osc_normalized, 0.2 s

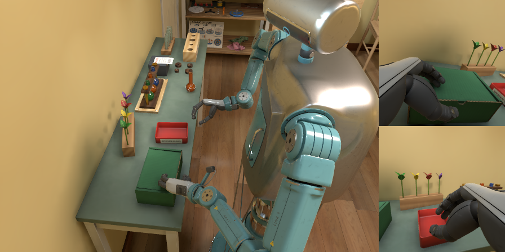R 335 -253 122, 56 47 -68, 81 -50 32, 23, tips 15 28 124, 21 66 125, 4 66 125. L 388 60 100, 21 -80 -56, -98 -20 -8, 56, tips 15 -11 125, 21 -82 125, 5 -84 125. Base. Camera 254 727 962, 9 -74 -67, -99 -12 0

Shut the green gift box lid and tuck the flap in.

[0.000, 0.000, 0.000, 0.000, 0.000, 0.000, 0.51, 0.000, 0.000, 0.000, 0.000, 0.000, 0.000, 0.000, 0.000, 0.000, 0.000, 0.027, 0.089, -0.007, 0.015, 0.018, -0.16, 0.000, 0.000, 0.000, 0.000, 0.000, 0.000, -0.001, 0.008, -0.002, 0.000, 0.000, 0.000]
